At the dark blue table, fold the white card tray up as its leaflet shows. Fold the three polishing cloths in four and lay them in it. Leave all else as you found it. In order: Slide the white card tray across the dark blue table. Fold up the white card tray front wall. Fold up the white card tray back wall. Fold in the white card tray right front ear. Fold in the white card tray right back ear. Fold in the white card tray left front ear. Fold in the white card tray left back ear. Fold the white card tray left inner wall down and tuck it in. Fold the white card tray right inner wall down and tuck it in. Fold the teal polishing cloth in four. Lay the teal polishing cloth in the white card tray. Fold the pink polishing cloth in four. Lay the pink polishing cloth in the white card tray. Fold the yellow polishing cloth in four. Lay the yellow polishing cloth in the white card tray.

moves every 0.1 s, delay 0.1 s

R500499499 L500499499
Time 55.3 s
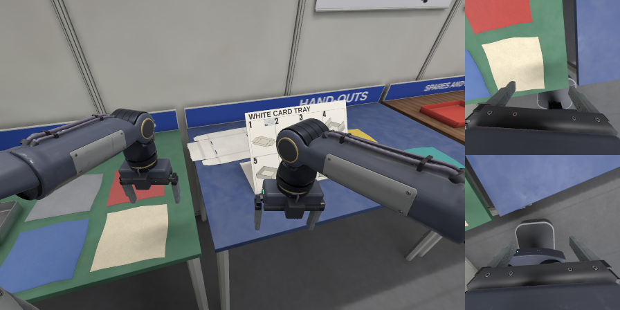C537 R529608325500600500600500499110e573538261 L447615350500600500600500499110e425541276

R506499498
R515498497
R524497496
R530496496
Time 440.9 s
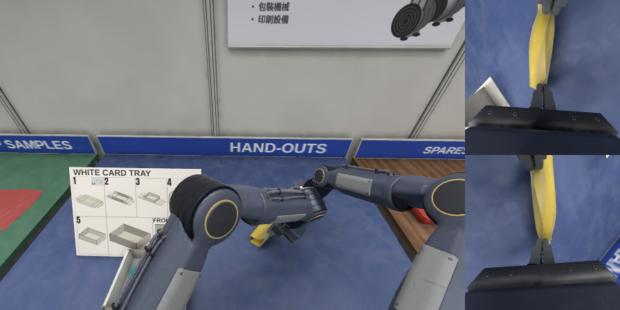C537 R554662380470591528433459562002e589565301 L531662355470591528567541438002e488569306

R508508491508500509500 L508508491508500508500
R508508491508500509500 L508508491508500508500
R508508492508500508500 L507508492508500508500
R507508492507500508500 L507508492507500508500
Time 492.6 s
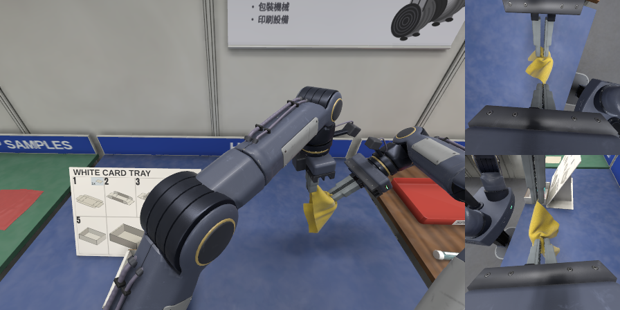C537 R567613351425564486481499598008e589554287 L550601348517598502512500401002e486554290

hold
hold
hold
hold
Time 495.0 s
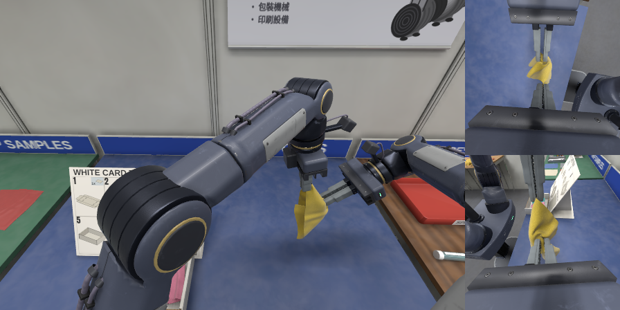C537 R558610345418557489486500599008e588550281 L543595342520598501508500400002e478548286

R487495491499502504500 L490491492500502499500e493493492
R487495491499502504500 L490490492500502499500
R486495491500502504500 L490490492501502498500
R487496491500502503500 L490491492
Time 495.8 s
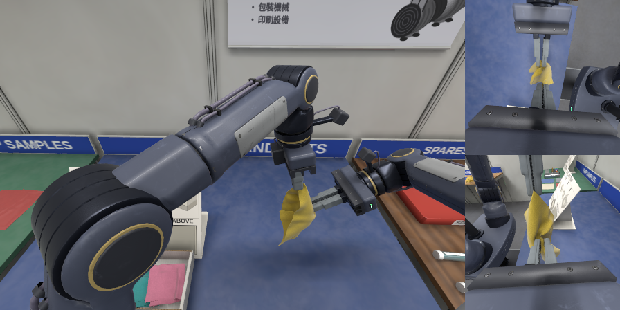C537 R547607339412547493492500600008e586546273 L536587337523597500503500400002e470542280

R489496492499501503500 L492492493500502499500
R490496493499501502500 L492493494
R492497494500501502500 L493494495501501499500
R493497495500501502500 L494495495
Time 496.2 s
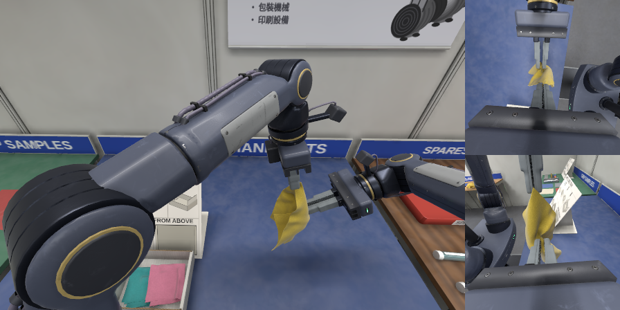C537 R543606336410543494494501600008e585545271 L533585334524597500501500400002e466540278

R493498495500501502500 L495495495500501499500
R494498496 L496496496
R496498497500501501522 L496497497
hold
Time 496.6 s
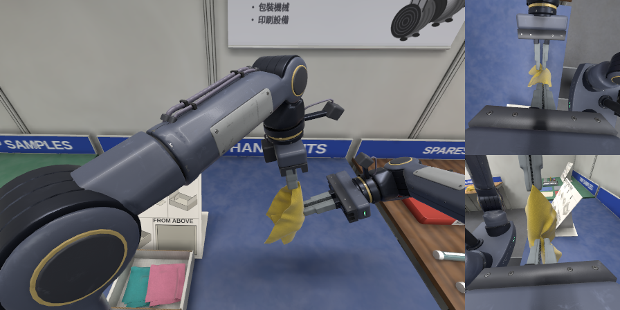C537 R541605335409541495495500600008e585544269 L531583333525597500500500400002e464539276

hold
hold
hold
hold
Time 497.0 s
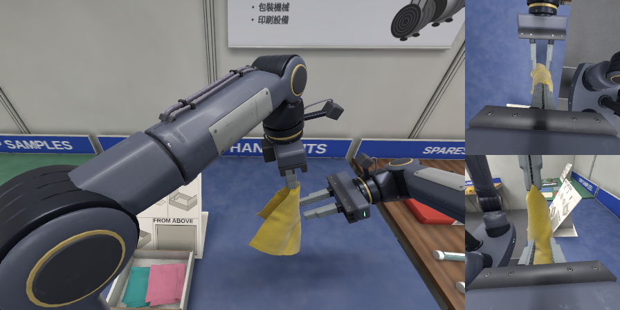C537 R541605334409541496496500600030e585544268 L531583333525597500500500400002e463539276

hold
hold
hold
R501499499
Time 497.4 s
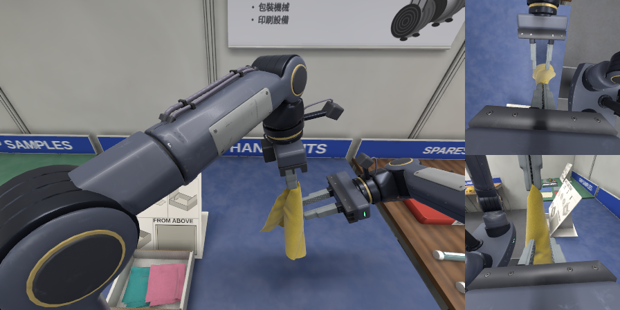C537 R541605334409541496496500600030e585544268 L531583333525597500500500400002e463539276

R504499499500500500503
R506499499500500500503
R508499499
R510499500
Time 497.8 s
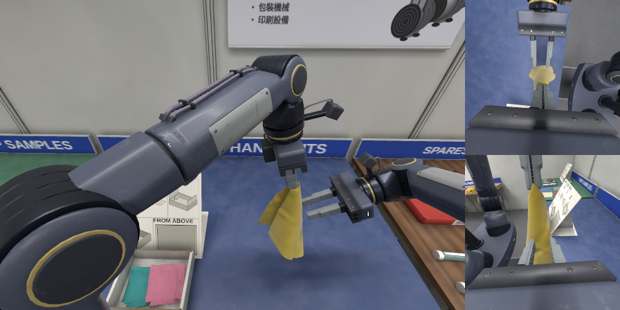C537 R543605334409541496496501600030e585544269 L531583333525597500500500400002e463539276

R511499500500500500505
R511500500
R511503499
R510506499500500501500
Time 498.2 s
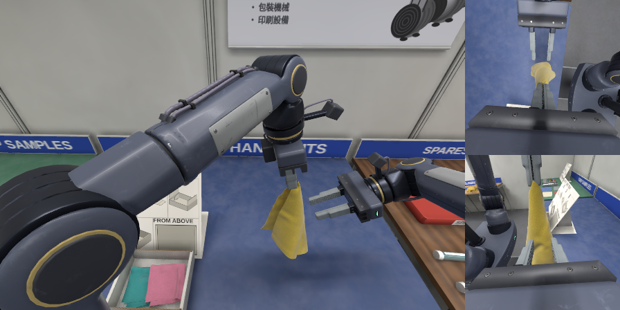C537 R549605335409541496496501600035e586545269 L531583333525597500500500400002e463539276

R509509500500501502500
R508512500500501503500
R508514499500501503500
R507515499500501503500
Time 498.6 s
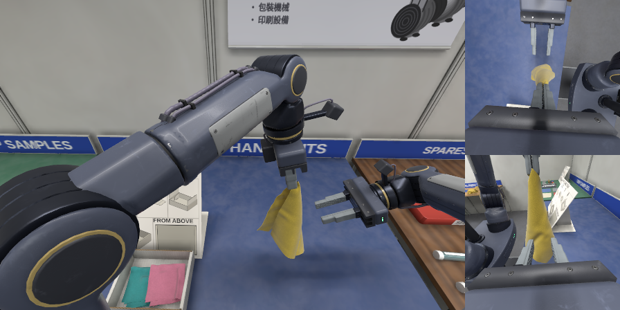C537 R553610335407537497497501600035e588547272 L531583333525597500500500400002e463539276

R507515499500501503500
R508515499500501503500
R508514499500501503500
R507514499500501503500
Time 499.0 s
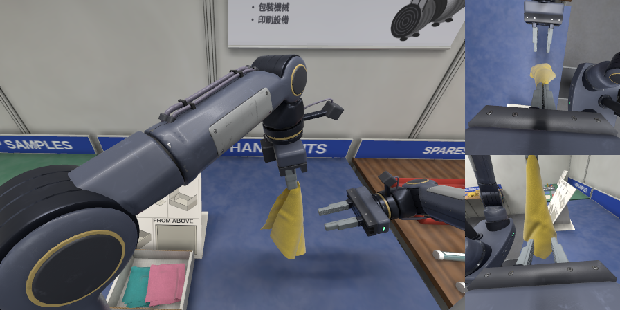C537 R557617335406533498498501600035e591550276 L531583333525597500500500400002e463539276

R506514499500501503500
R506513499500501502500
R506512499500501502500
R506510499500500502500
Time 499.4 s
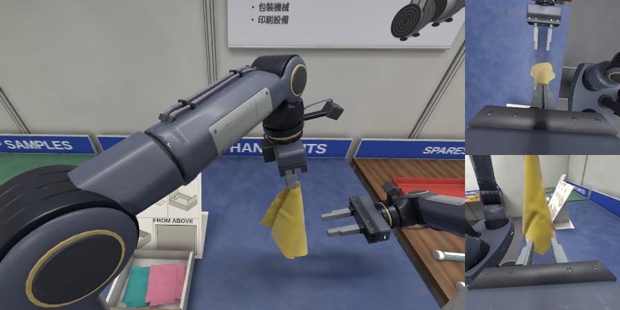C537 R560623335404529499500501600035e595554280 L531583333525597500500500400002e463539276

R505510499500500502500
R504509499501501502500
R504507499
R503505499500500501500
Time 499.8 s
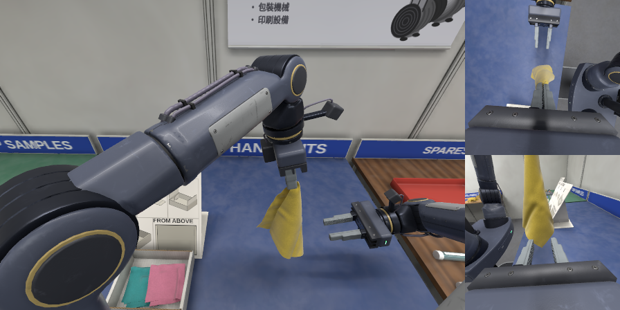C537 R562628335403525500500500600035e598558282 L531583333525597500500500400002e463539276

R502504499500500501500
R500503499
hold
hold
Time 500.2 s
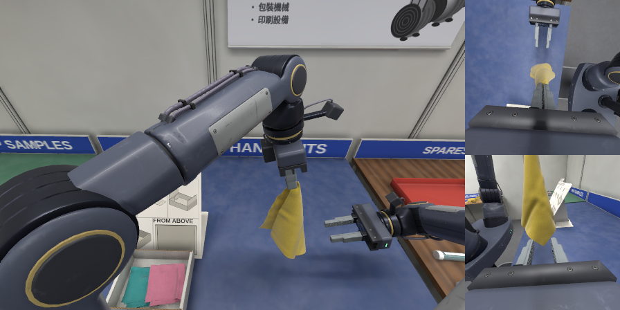C537 R563629335403524500501500600035e599559283 L531583333525597500500500400002e463539276

hold
hold
hold
hold
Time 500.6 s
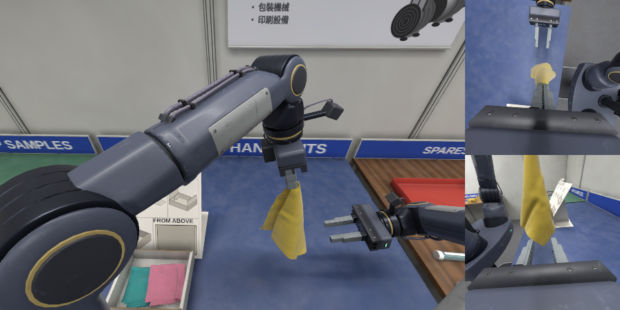C537 R563629335403524500500500600035e599559283 L531583333525597500500500400002e463539276

L498499499
hold
hold
hold
hold
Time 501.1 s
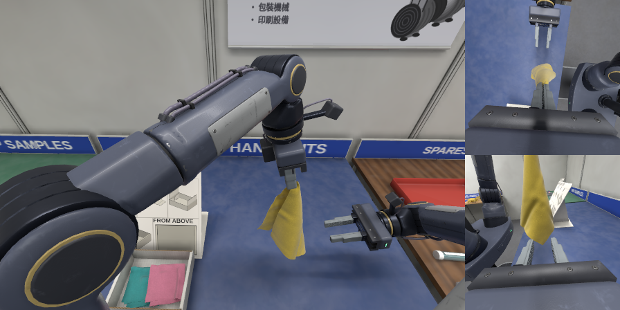C537 R563629335403524500500500600035e599559283 L531583333525597500500500400002e463539276

hold
hold
hold
hold
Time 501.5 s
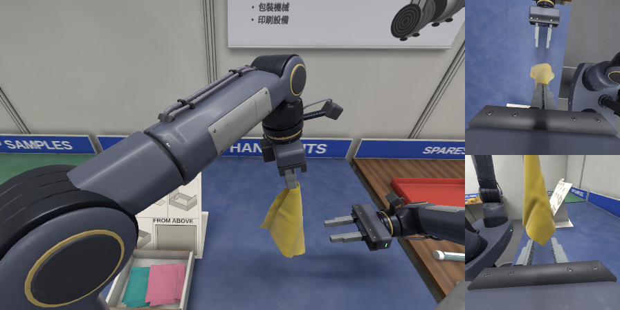C537 R563629335403524500500500600035e599559283 L531583333525597500500500400002e463539276

hold
hold
hold
hold
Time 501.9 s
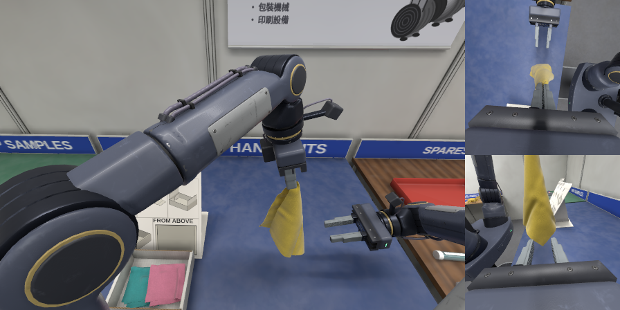C537 R563629335403524500500500600035e599559283 L531583333525597500500500400002e463539276

hold
hold
hold
hold
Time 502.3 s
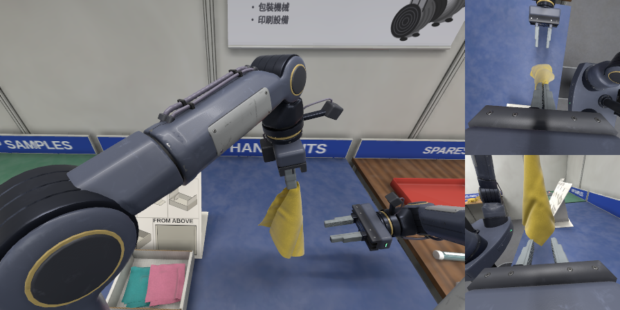C537 R563629335403524500500500600035e599559283 L531583333525597500500500400002e463539276

hold
hold
hold
hold
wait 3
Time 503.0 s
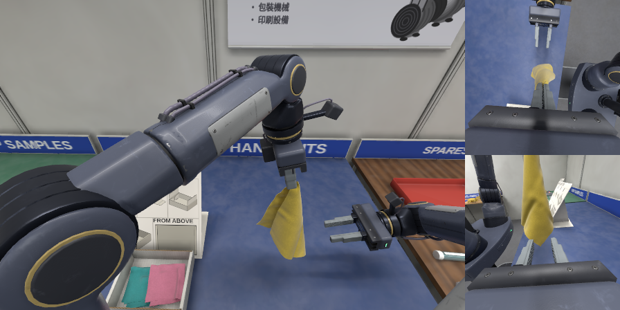C537 R563629335403524500500500600035e599559283 L531583333525597500500500400002e463539276

hold
hold
hold
hold
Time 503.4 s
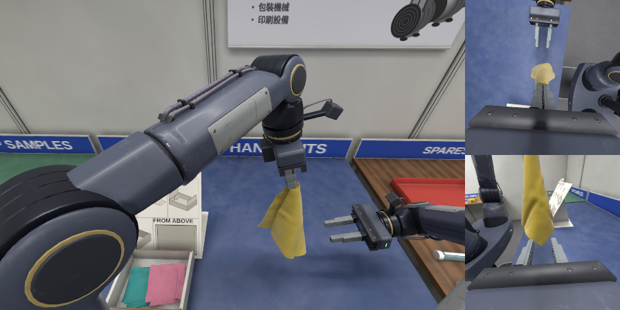C537 R563629335403524500500500600035e599559283 L531583333525597500500500400002e463539276

hold
hold
hold
hold
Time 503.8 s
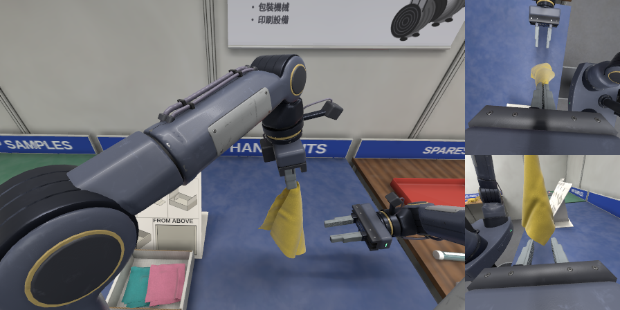C537 R563629335403524500500500600035e599559283 L531583333525597500500500400002e463539276

hold
hold
hold
hold
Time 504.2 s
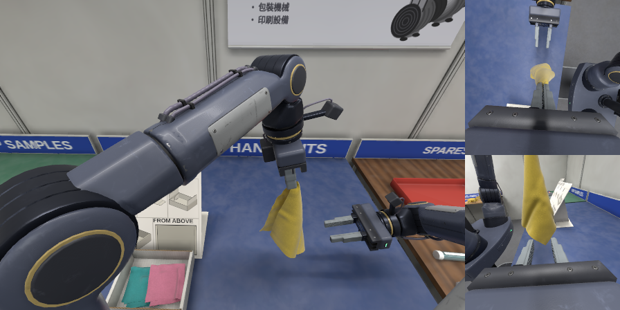C537 R563629335403524500500500600035e599559283 L531583333525597500500500400002e463539276

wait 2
L499500498501503500500
R499498499 L499500498501505500500
R499498500500499500500e497500504 L499499498501506500500
R498498500500498500500 L499499498501506500500
R498498500 L499500498501507500500
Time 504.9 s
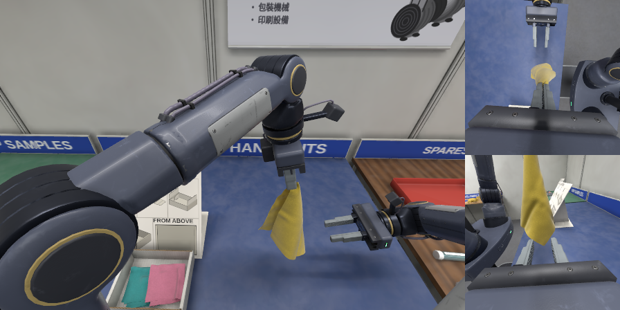C537 R563629335403524500500500600035e598559284 L531583333525597499494501400002e463539277

R498498500500498500500 L499500497500508500500
R498498500 L499499497501508500500
R498498500500498500500 L499499497501509500500
R498497500500497501500 L499499496501510501500
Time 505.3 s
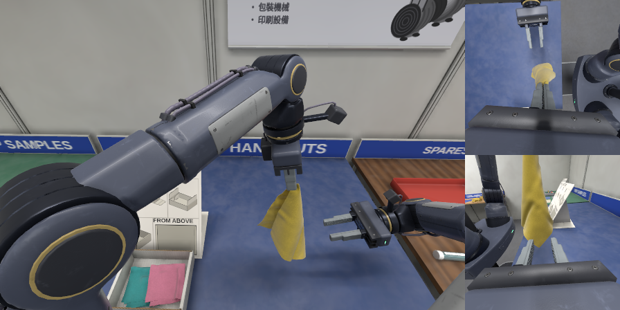C537 R563629336403524497497500600035e598560285 L531583332525597497482502402002e463539277

R498497500500497501500 L499500497501510501500
R498497501500497500500 L499500497501510500500
R497497501500497500500 L498499497502511500500
R497497500500497500500 L498499497502512500500
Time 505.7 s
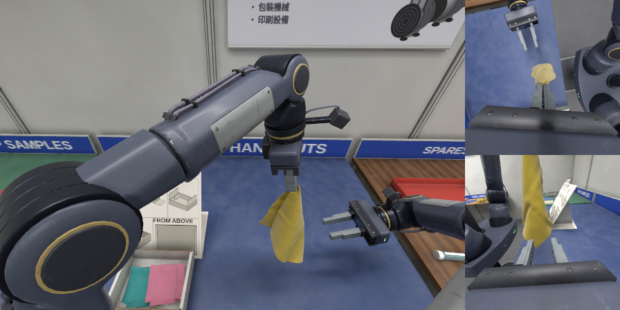C537 R563628336403524493493500600035e598560286 L531583331523597495468503405002e463540279

R497497500500497500500 L499499497501513501500
R498497501500497500500 L499500496501513501500
R498497501500497501500 L499500496502513500500
R497496501500496501500 L499500496502513500500
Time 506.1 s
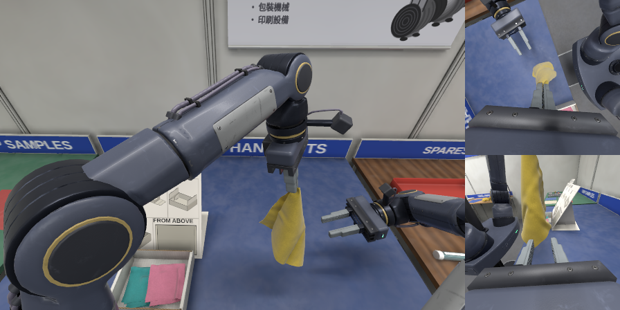C537 R562627337403523489489501599035e598561288 L531583330521598493451504413002e463541280

R497496501500496500500 L499499496501514501500
R497496501500496500500 L499500497501514501500
R497496501500496501500 L499500497502514500500
R497496501500496501500 L499499496502515500500
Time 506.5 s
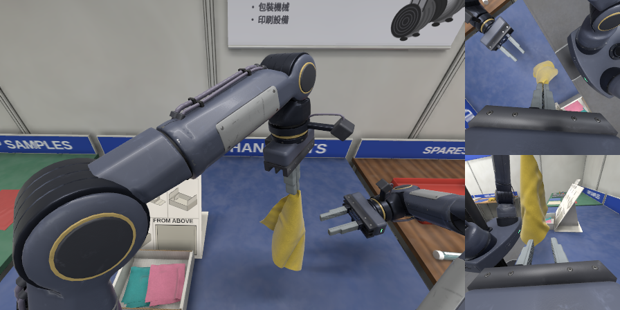C537 R561625338404522483483501599035e598562290 L531583329519598491434505425002e464541281

R497497501500496500500 L498499496502515501500
R497496501500495500500 L499500496502515501500
R497496501500495500500 L499500496501515501500
R497496501500496501500 L499500496501516501500e506502501
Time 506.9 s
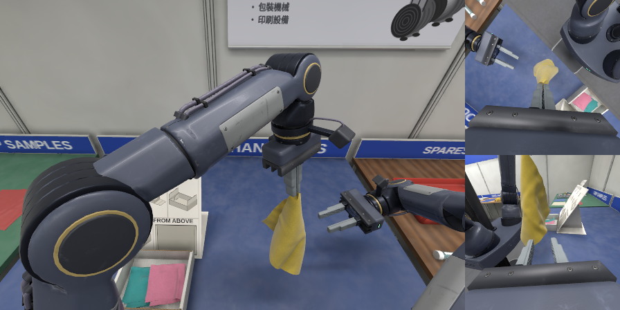C537 R560624338405522477476501597035e597564292 L531583328515598490419507441002e464542282

R498496501500496501500 L499500497502516500500
R498496501500495500500 L499500496502515500500
R497496502500495500500 L498500496502515501500
R496496502500496501500 L498499497502516501500
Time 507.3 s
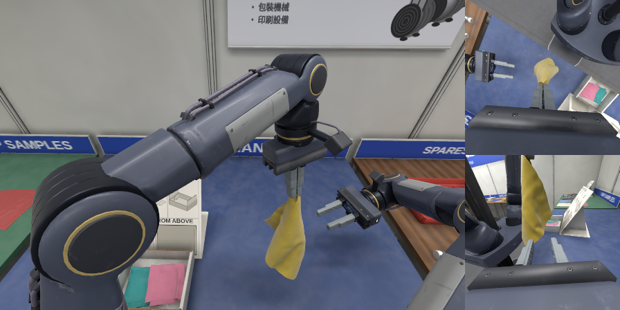C537 R560623339407521470470501595035e597566295 L531584327512599489408507462002e466542283

R497496501500496501500 L499499497501515501500
R497496501500496500500 L499500496501515501500
R498496501500496500500 L498500497502515500500
R498496501499495501500 L498500497502515500500
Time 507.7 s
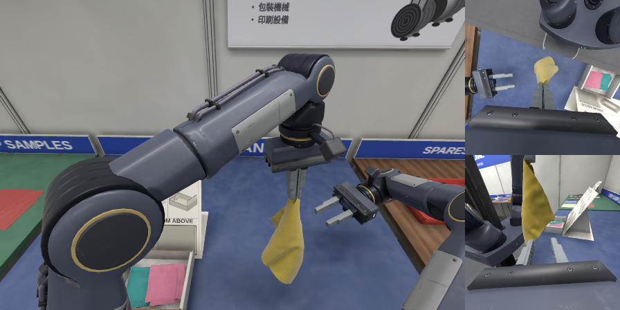C537 R559622341409520464464501593035e596567297 L531584326508599489401506484002e467543284

R497496501500495501500 L499500497502515501500
R497496501500496500500 L499500497501514501500
R498497501500497500500e505507502 L499499496501514500500
R497497501500496501500e510512501 L498499497502514500500
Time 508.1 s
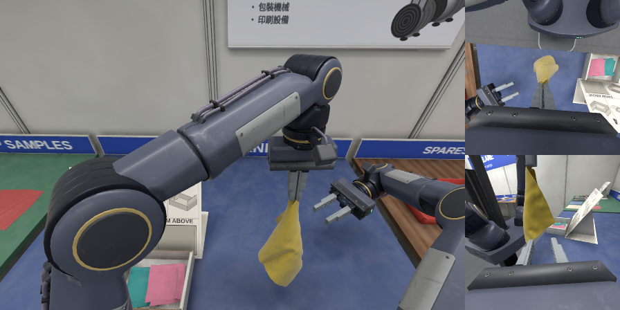C537 R558620341411519458458501591035e595569300 L531584325504599490400505506002e467543284

R498497501500496501500e513514500 L499500497502513501500
R498496501500496500500e513514500 L499500497501513501500
R498497501500497500500e512514499 L499499497501513500500
R497497501500497500500e512515500 L499499497501512500500
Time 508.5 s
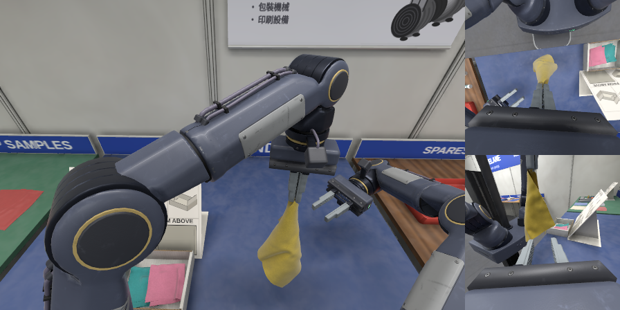C537 R558619342414518453452500588035e600574300 L531584324501600491404504526002e468543285

R498497500500497500500e512516500 L499499497501511501500
R499497500500497500500e512517500 L499500497502511501500
R498498500500498501500e512518500 L499500497502510500500
R497497500500498501500e512519501 L498499498501510500500
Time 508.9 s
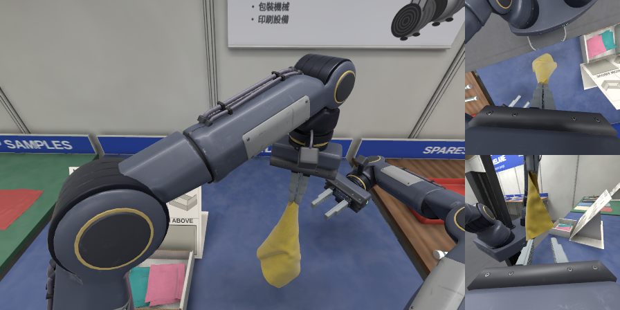C537 R557618343416518449448501586035e605580299 L531584324499600493410502543002e468544285

R498497500500498500500e511520501 L498499498501509500500
R499498500500498500500e510520501 L499500498501509500500
R499498500500498500500e510522501 L499500497501508501500
R498498500500498500500e510525501 L499500498501507501500
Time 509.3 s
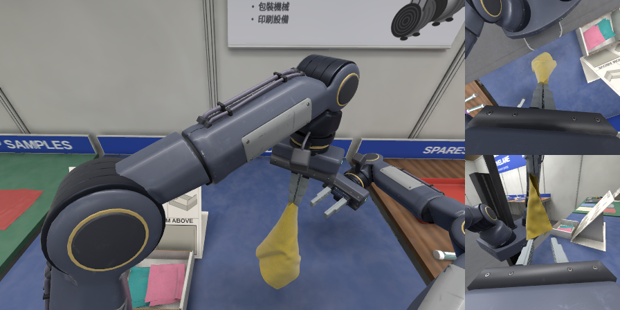C537 R557617344417518446446500584035e610588299 L531584323498600495416501555002e467543284

Re510528501 L499500498500507500500
R498498499500499500500e509530502 L499499498500506500500
R499498499e508532501 L498499498501505500500
Re505523501
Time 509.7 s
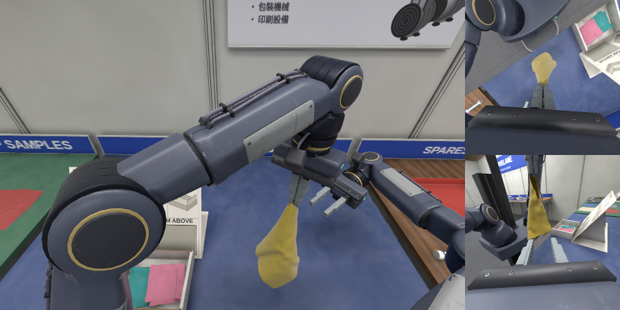C537 R557617344419518445444500583035e614599299 L531584323497600496422500563002e468543285

L499499499500501500500
hold
L499500499
R499499499
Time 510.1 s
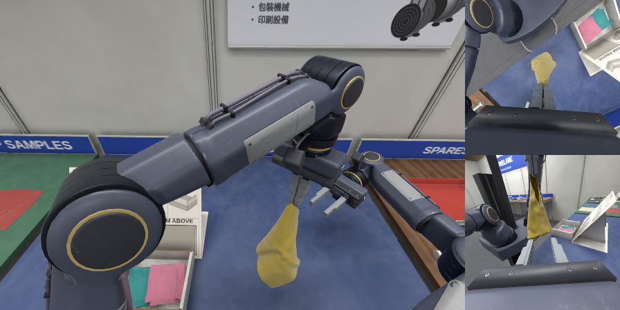C537 R557617344419518445444500583035e616605299 L531584323497600496424500565002e468543284

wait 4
R498499498
R497500497 L498500498
R496500496500499500500 L498500497
R496500496 L498500497499500501500
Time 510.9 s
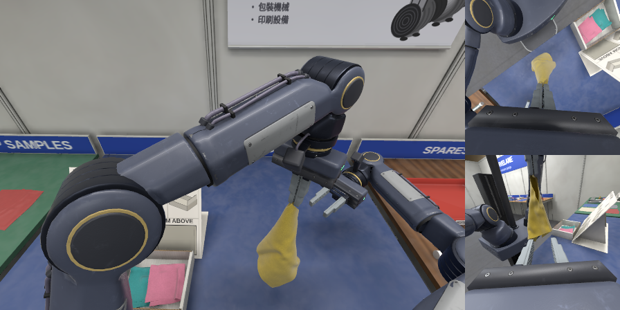C537 R556617344419518444444500583035e616605299 L531584323497600496424500565002e467543284

R495501495501499499500 L498500496
R494501495501498499500 L498500496
R493501493 L497500495499501501500
R492501493501498499503 L497500495
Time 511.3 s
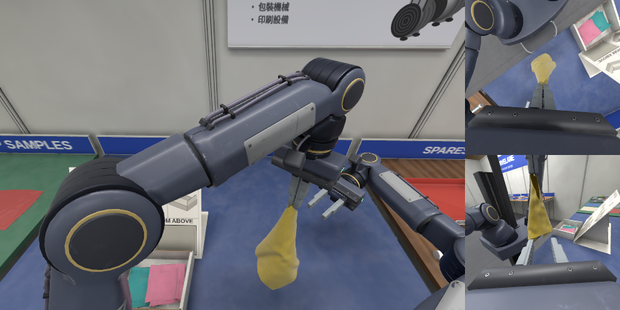C537 R555618342420519443442500581035e616605299 L530585322496600495424500565002e467543284

R492502492501498499500 L498501494498500501500
R491502492501498499500 L497501494
R491502492501498499500 L497501494498500501500
R491502491501498499500 L497500494498500502500
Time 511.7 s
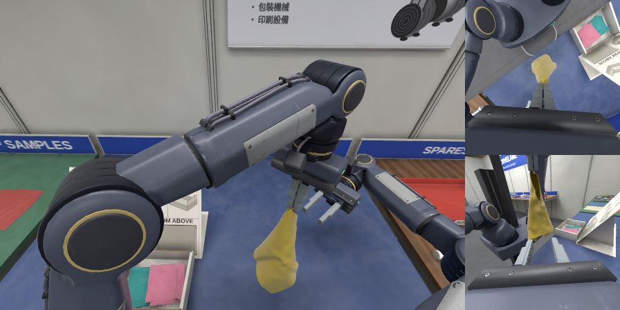C537 R551619339422520441440500580038e616604298 L530585320494600493424500565002e467543284

R491502491501497499500 L497501494498500502500
R492502492501497499500 L497501493499500502500
R491501492501497499500 L496501492498500502500
R492500493501497499500 L496501492
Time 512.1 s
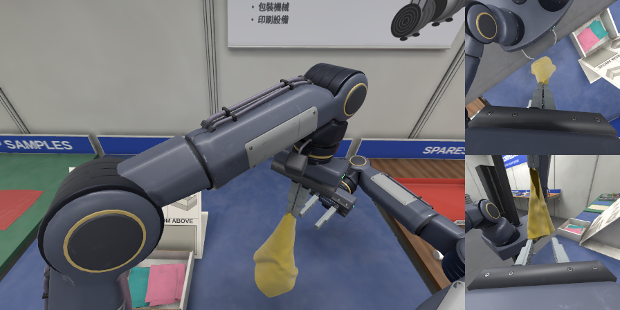C537 R548620336425522438436500577038e616603298 L529586318491599490424500565002e467543284

R493500494502496499500 L497501493498500501500
R494500495502495498500 L497501493498500502500
R495500495501496498500 L497501493498500502500
R495500495501496499500 L496501493498500502500
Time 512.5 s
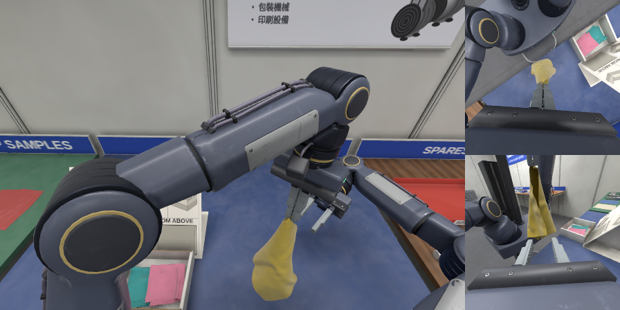C537 R545620334429524434432499573038e615603299 L528587315489599487424500565002e467543284

R495499495501496499500 L497501493498500501500
R495499495502496499500 L497501494498500501500
R495500495502496499500 L497501494498500501500
R495499496501496499500 L497501494
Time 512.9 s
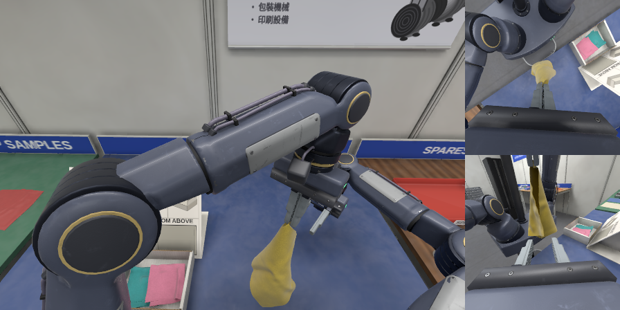C537 R544621332433527431428499569038e614602301 L527587312487598484424500565002e467543284

R496499496501497499500 L497500494499500501500
R496500496501497499503 L497500495499501502500
R496500496501497499500 L498500495
R496500497501498499500 L498500496499500501500
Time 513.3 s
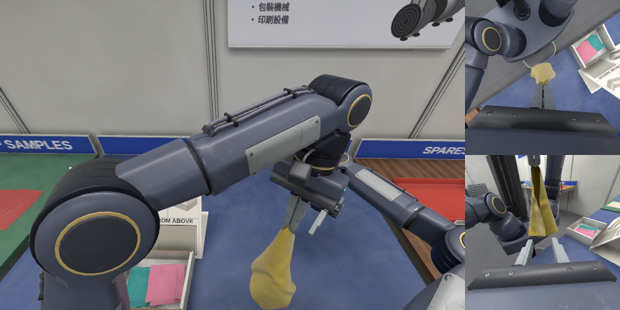C537 R542621331437529428424499565038e612601302 L526588311485597482424500565002e467543283

R497499498501498499500 L498500496
R497499498 L498500497499500500500
R498499498500499499500 L498500497499500500500
R498499498500499499500
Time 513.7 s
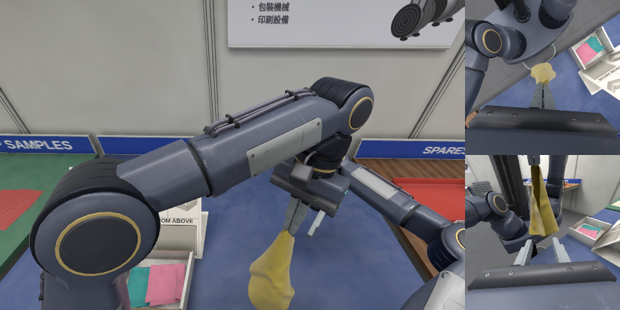C537 R541621330440530426422499563041e611601303 L526588309484597481424500565002e467543283

hold
hold
hold
hold
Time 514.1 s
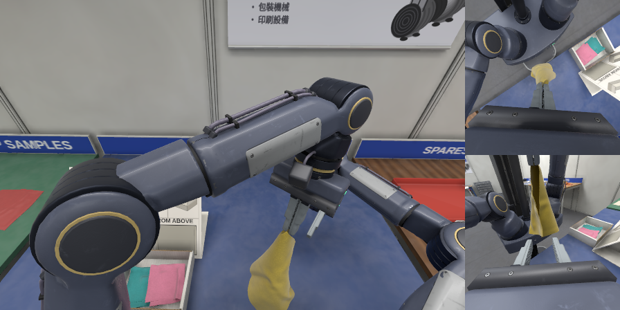C537 R541621330441531425422500562041e611601304 L526588309484597480424500565002e467543283

hold
hold
hold
hold
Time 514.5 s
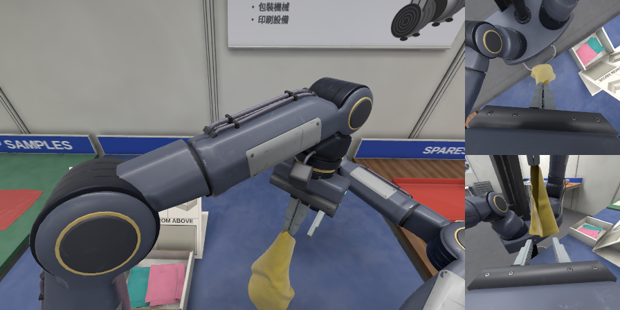C537 R541621330441531426422500562041e611601304 L526588309484597480424500565002e467543283

hold
hold
R499500498
R499500497
R498501496500500500497
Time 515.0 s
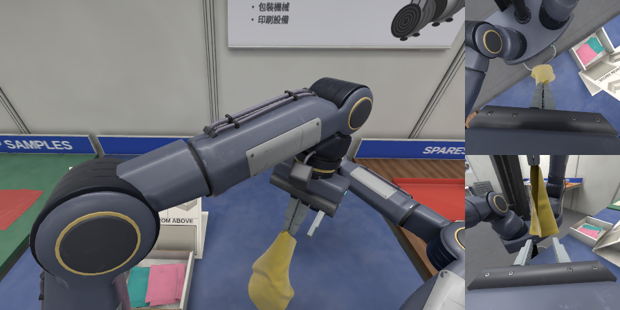C537 R541621330441531425422500562041e611601304 L526588309484597480424500565002e467543283

R497501495
R496502494
R495503493
R495503492500500500497
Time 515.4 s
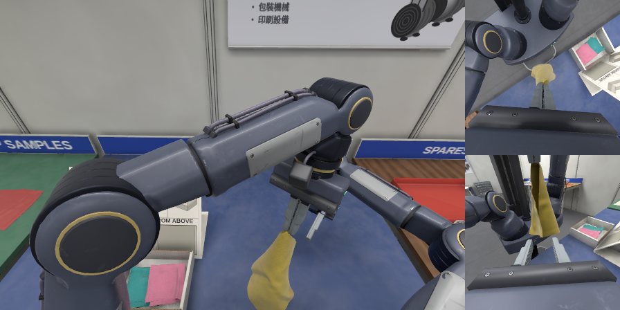C537 R540622328441530425422500562038e612601303 L526588309484597480424500565002e467543283

R494504491
R494504491
R494504490
R494504490501500500495
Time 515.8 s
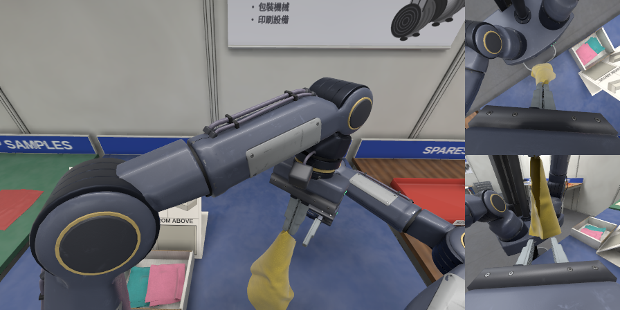C537 R538624325441530425422500562035e613601302 L526588309484597480424500565002e467543283

R494504490
R493504490
R493503491
R493502492500500500497
